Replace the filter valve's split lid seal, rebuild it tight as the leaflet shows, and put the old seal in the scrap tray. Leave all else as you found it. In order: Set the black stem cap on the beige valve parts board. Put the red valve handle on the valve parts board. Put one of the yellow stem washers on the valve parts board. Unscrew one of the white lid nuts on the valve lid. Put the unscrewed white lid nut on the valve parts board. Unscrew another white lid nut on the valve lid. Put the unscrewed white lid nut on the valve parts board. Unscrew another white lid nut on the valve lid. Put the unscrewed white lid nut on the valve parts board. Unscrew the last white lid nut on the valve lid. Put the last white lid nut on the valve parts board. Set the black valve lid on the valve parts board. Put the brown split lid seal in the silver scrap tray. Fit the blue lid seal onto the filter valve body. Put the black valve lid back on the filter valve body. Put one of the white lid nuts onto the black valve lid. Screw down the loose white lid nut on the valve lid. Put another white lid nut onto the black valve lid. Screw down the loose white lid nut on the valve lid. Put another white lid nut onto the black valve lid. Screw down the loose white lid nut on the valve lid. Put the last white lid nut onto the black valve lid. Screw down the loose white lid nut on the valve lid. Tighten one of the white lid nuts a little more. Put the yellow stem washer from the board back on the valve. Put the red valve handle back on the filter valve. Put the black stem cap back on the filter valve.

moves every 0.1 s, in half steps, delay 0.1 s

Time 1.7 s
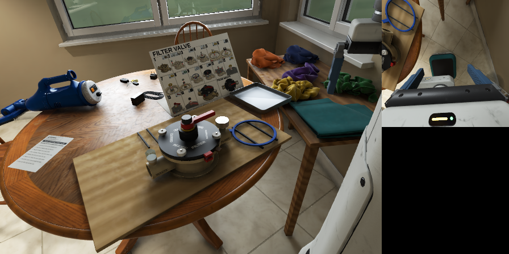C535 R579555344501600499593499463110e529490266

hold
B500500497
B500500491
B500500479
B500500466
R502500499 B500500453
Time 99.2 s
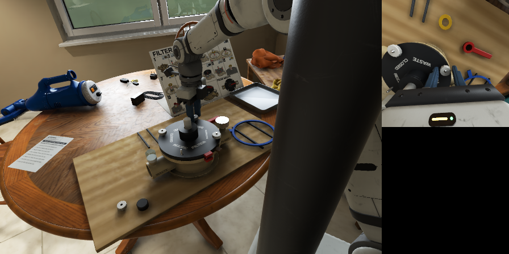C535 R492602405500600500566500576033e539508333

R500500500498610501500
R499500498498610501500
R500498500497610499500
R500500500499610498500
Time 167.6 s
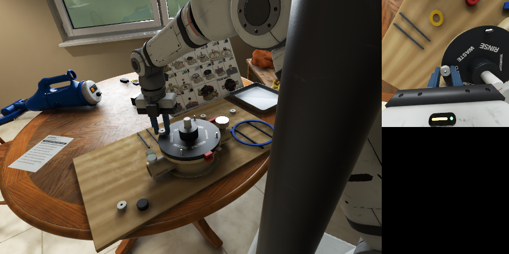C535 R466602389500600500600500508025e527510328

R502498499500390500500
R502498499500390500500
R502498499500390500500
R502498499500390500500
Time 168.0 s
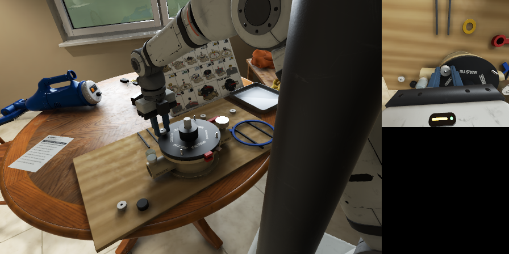C535 R466602389500600500561500579025e527510328

R502498499500390500500
R502498499500390500500
R503498501501390502500
R503498501501390502500
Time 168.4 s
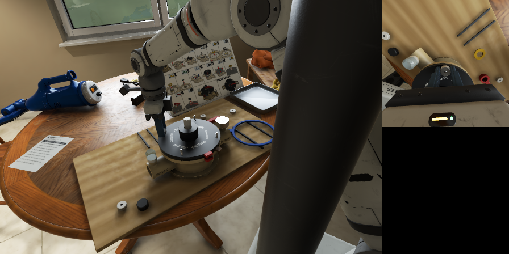C535 R466602389500600500483500599025e527510328

R503498501503390501500
R503498501503388501500
R503498501503388501500
R503498501503390501500
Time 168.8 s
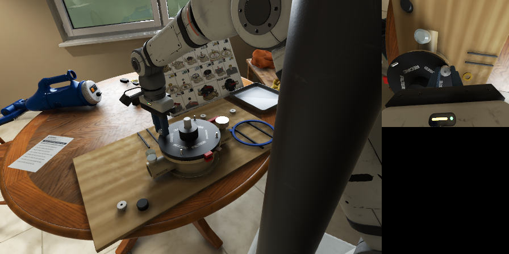C535 R466602389500600500415500553024e527510328

R503498501503390501500
R501498502501390502500
R501498502501390502500
R501498502501396502515
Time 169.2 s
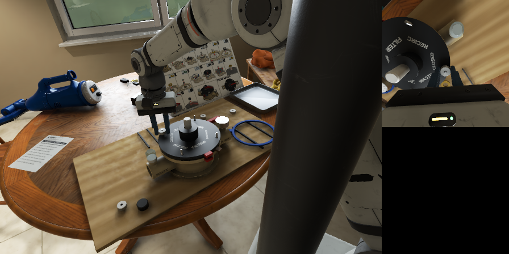C535 R466602389500600500407500464024e527510328

R501500502501436502509
R501500502501478502500
hold
R499498498500500500500
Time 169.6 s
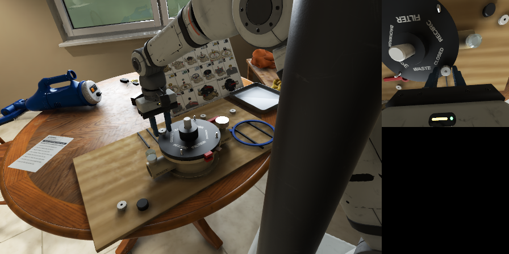C535 R467602389500600500415500447033e528510327

hold
R500500500
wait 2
R500500500500546500500
R500500500500594500500
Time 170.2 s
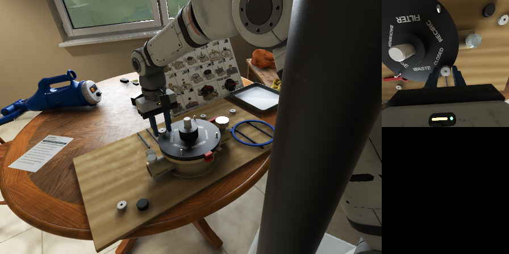C535 R467602389500600500409500459033e528510327

R500500500499610498500
R500498500497610499500
R500500500498610501500
R502500499500610500500
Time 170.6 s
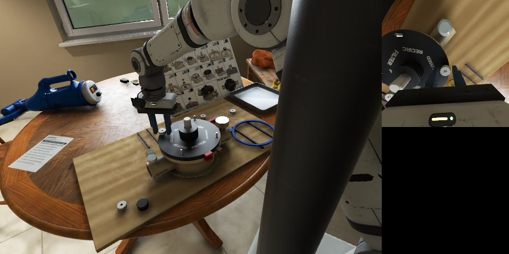C535 R467602389500600500413500549033e528510328

R502500499499610498500
R500498500499610498500
R500500500500610500500
R499500498500610500500
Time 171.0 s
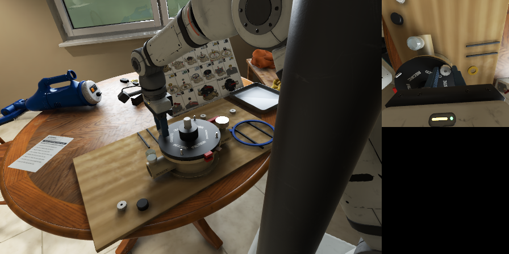C535 R467602389500600500468500595033e528510327

R500500500500610500500
R500500500498610501500
R500500500498610501500
R500498500499610498500
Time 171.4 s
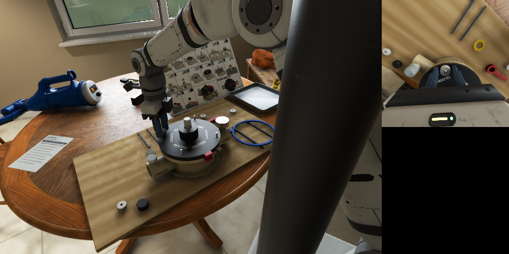C535 R467602389500600500557500582033e528510327

R500498500499610498500
R500500500498612501500
R500500500498612501500
R500500500500610500500
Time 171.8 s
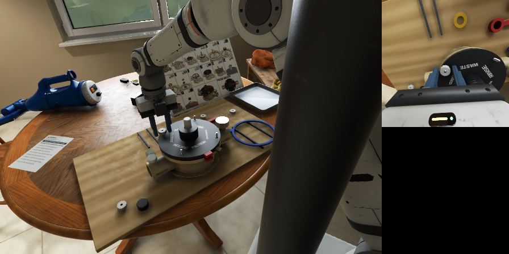C535 R467602389500600500597500522033e528510328

R500500500499610498500
R500500500500610500500
R500500500500610500500
R502498499498610501500
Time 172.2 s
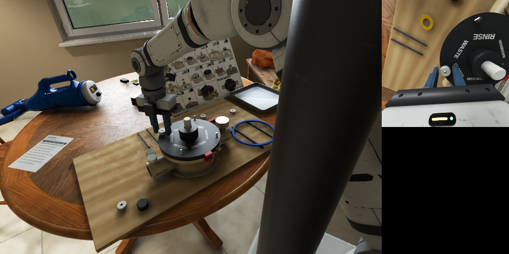C535 R467602389500600500582500443033e527510328

R500498500498610501500
R500500500500610500500
R499500498499610498500
R500500500499610498500
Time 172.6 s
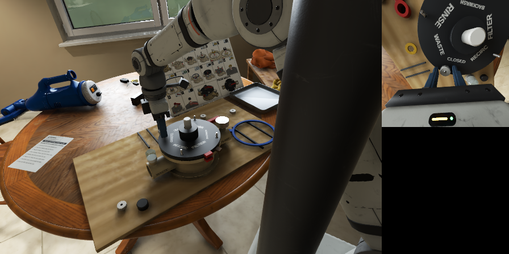C535 R467602389500600500503500400033e528510327

R501500502500610500500
R500500500500602500500
R500498500500564500500
R500500500500524500500
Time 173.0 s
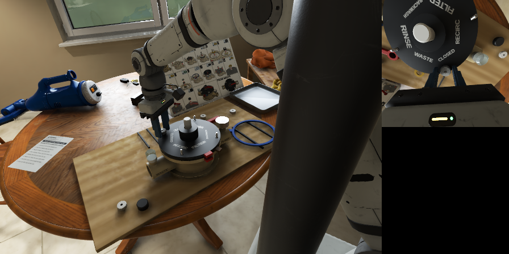C535 R467602389500600500447500415033e528510328

hold
R500500500500500500480
hold
hold
hold
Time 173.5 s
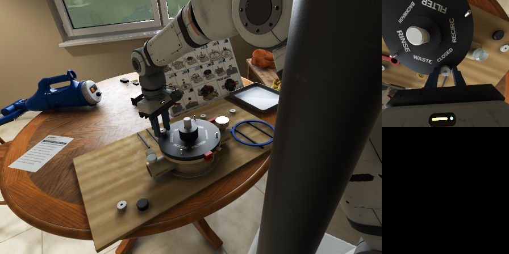C535 R467602389500600500445500416028e528510327

hold
hold
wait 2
R500500500500452500500
R500498500500406500500
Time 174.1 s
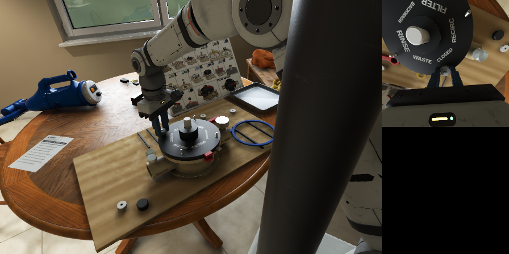C535 R466602389500600500458500409025e528510328

R500500500501392502500
R500500500501390502500
R500500500500390500500
R500500500502390499500
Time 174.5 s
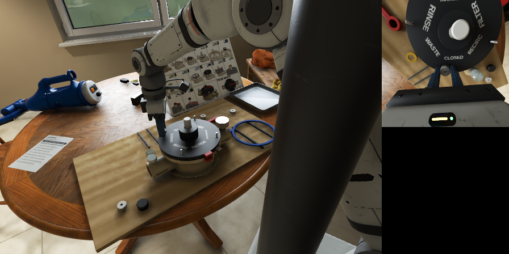C535 R466602389500600499528500404025e528510328

R500498500503390501500
R500498500501390502500
R502500499501388502500
R502500499503388501500
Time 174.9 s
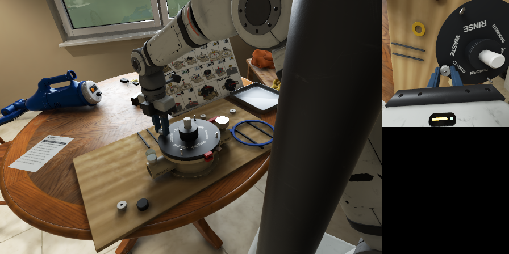C535 R466602389500600499590500456025e527510328

R502500499503390501500
R502498499500390500500
R502498499500390500500
R502498499501390502500
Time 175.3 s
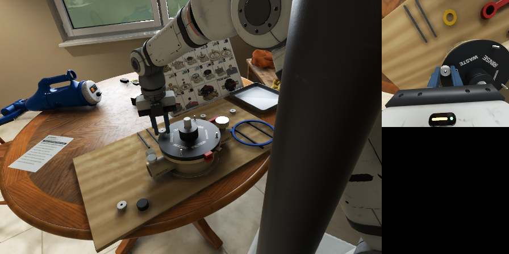C535 R466602389500600500593500538025e527510328

R502498499500390500500
R502500499500390500500
R502500499500390500500
R502498499500390500500
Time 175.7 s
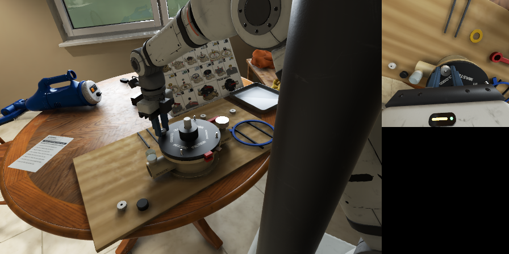C535 R466602389500600500524500597025e527510328

R503498501500388500500
R503498501501388502500
R503498501501390502500
R503500501502390499500
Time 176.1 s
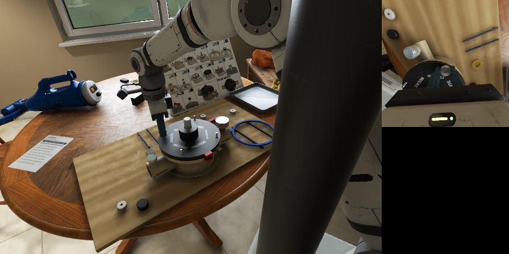C535 R466602389500600500444500583025e528510327

R503500501502390499500
R503498501503390501500
R501498502503390501500
R501498502503390501500
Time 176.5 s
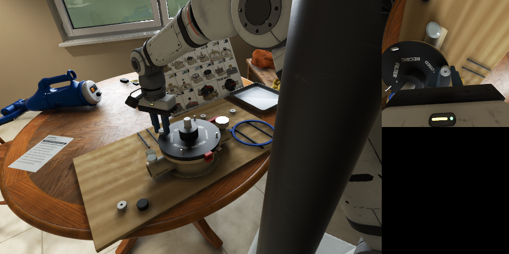C535 R466602389500600500401500515024e528510327

R501498502501390502500
R501498502501396502514
R501498502501436502509
R500500500501478502500
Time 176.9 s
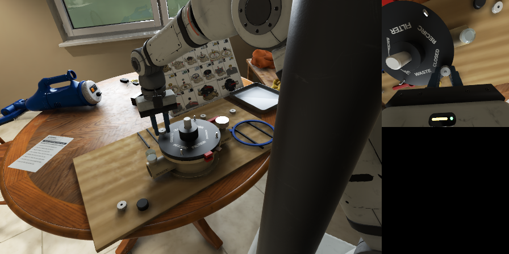C535 R467601389500600500414500448034e528510328

R500500500500496500500
hold
R500500500
hold
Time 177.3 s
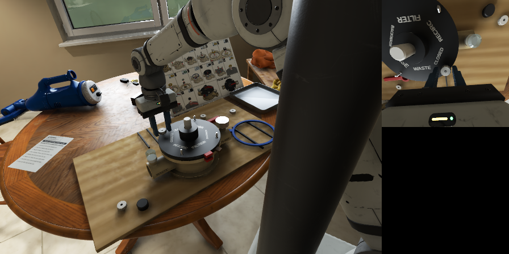C535 R467602389500600500415500447033e528510328

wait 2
R500500500500546500500
R500500500500594500500
R500498500500610500500
R500498500500610500500
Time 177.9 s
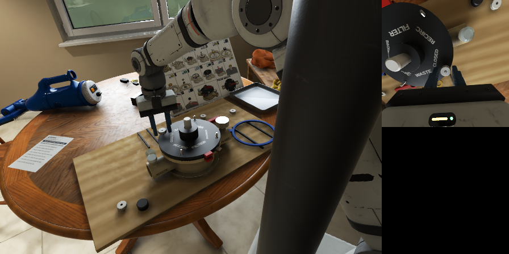C535 R467602389500600500400500499033e528510327

R500500500500610500500
R502500499499610498500
R502500499497610499500
R500500500498610501500
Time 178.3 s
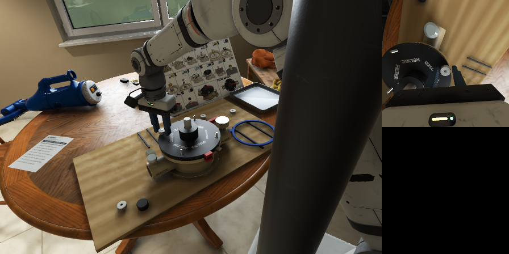C535 R467602389500600500425500566033e528510327

R500500500500610500500
R500500500499610498500
R500500500499610498500
R500500500500610500500
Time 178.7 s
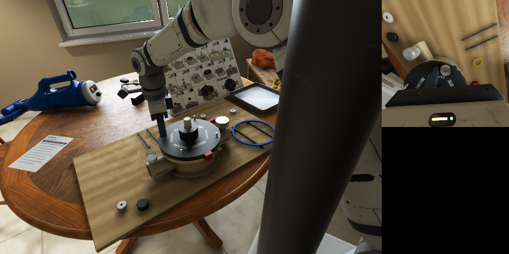C535 R467602389501600500509500600033e527510328

R499498498500610500500
R500498500498610501500
R500500500498610501500
R500500500500612500500
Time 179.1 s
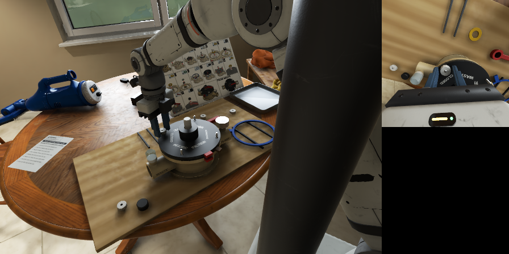C535 R467602389500600500580500561033e528510328

R500500500499612498500
R500500500497610499500
R500500500500610500500
R500500500500610500500
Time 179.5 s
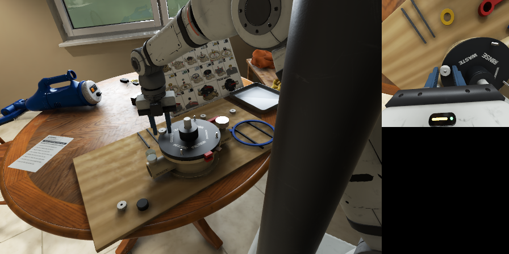C535 R467602389500600499600500492033e527510328

R500500500500610500500
R501500502500610500500
R500498500500610500500
R499498498498610501500
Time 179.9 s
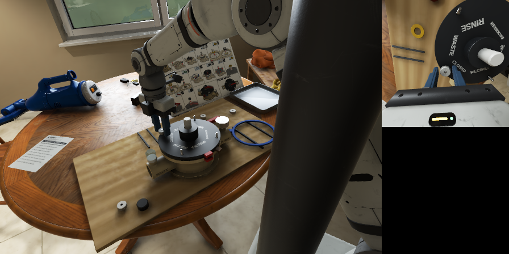C535 R467602389500600500552500415033e528510328

R500500500498610501500
R500500500500610500500
R500500500499610498500
R500500500499602498500
